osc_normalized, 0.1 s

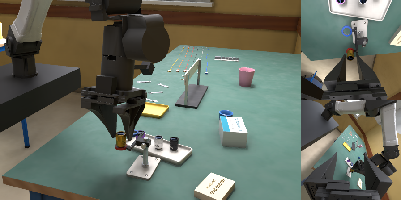R 279 -73 236, 2 99 -16, 72 10 69, 75. L 464 72 87, 0 -23 -97, 100 -2 0, 30. Camera 682 -430 360, -29 89 -35, 95 32 2

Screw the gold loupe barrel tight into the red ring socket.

[0.000, 0.000, 0.000, 0.000, 0.000, 0.000, -1.00, -0.003, -0.001, 0.000, 0.009, 0.008, 0.320, 0.20]
